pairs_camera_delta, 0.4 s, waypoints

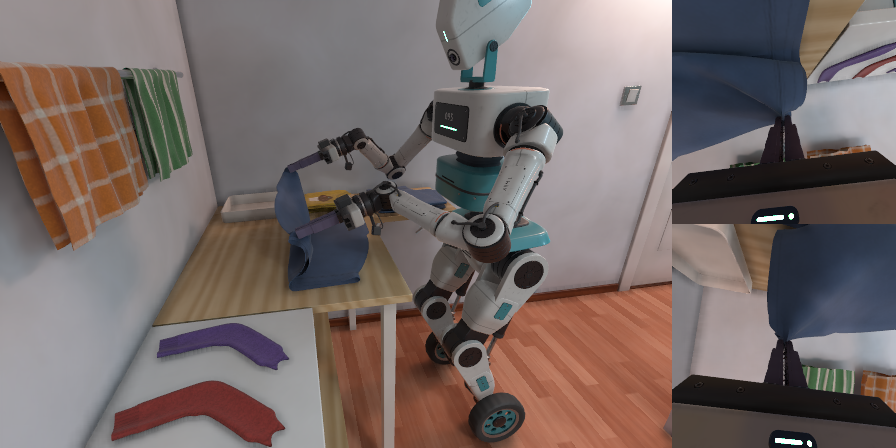R -158 -199 1240, -91 41 -3, 20 38 -91, 4. L -96 22 946, -92 39 -4, 20 38 -90, 4. Base. Camera 1322, -6 -92 -40

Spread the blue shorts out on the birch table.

R: position x=+36 y=+6 z=+10 rotation rx=+0.0 ry=+0.5 rz=+0.2 grip=-4 | L: position x=+19 y=+5 z=+6 rotation rx=-0.4 ry=+0.5 rz=+1.1 grip=-4 | base forward=+0 left=+0 turn_left=+0.0
